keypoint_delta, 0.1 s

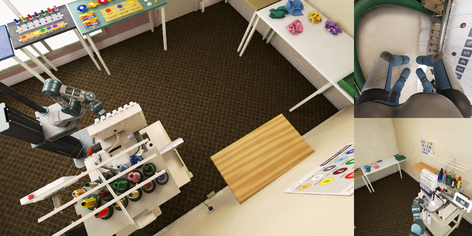R -469 1300 391, 38 72 -58, -34 -47 -81, 29, tips 0 -24 156, 24 0 156, 0 24 156, -22 0 156. Base. Camera 1338, 1 93 38, 100 -1 0

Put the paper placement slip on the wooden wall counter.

R498492502503500501499495494t500498500i501500501m500502501r498500501
